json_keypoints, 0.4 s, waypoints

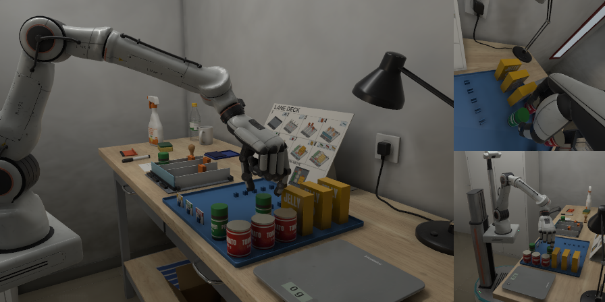R 533 -453 114, -1 0 -100, 26 -97 0, 33, tips 21 29 176, 22 105 178, 9 62 105, -14 57 94, -30 55 85. Base. Camera -159 -1023 423, 68 70 -23, 71 -70 -2
{"arm": {"points": [534.5, -453.4, 234.2, 526.4, -427.5, 114.3, 540.4, -478.9, 114.1], "thumb": [20.9, 28.6, 176.3], "index": [21.7, 104.6, 178.1], "middle": [9.2, 61.8, 104.8], "ring": [-14.2, 57.3, 94.0], "little": [-30.3, 55.2, 84.8]}, "base": [0.0, 0.0, 0.000]}

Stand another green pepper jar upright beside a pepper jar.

{"arm": {"points": [533.2, -453.7, 203.9, 525.0, -427.6, 84.0, 539.1, -479.4, 83.8], "thumb": [21.0, 28.8, 176.3], "index": [21.7, 104.1, 178.0], "middle": [9.2, 62.2, 104.5], "ring": [-14.3, 57.5, 93.1], "little": [-30.2, 55.5, 84.6]}, "base": [0.0, 0.1, 0.000]}
